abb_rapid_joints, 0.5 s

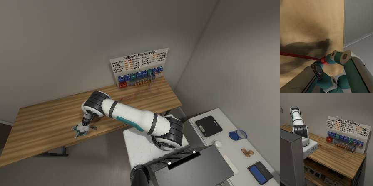R joints -53 72 79 -91 -32 46, 362 619 23, -19 63 -75, -21 72 66, 36, tips 0 28 100, 10 -2 144, 16 20 108, -16 19 107, -14 -3 146. Torso joints 875. Camera 10 168 949, 53 -19 -82, -33 -95 0
MoveAbsJ [-52.8,72.3,79.3,-91.5,-32.0,46.1], vmax, fine, tool0;
g_MoveTo 36.4;
Set_thumb [0.0,28.3,99.6];
Set_index [9.6,-2.2,143.9];
Set_middle [15.9,19.9,107.7];
Set_ring [-15.6,19.3,106.8];
Set_little [-14.0,-3.0,146.1];
Set_torso [874.8];

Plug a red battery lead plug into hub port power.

MoveAbsJ [-53.2,73.5,77.8,-91.4,-31.8,46.6], vmax, fine, tool0;
g_MoveTo 36.5;
Set_thumb [0.0,28.2,99.7];
Set_index [2.3,-1.3,139.7];
Set_middle [16.1,20.8,107.3];
Set_ring [-15.7,19.5,106.9];
Set_little [-6.7,-2.4,142.7];
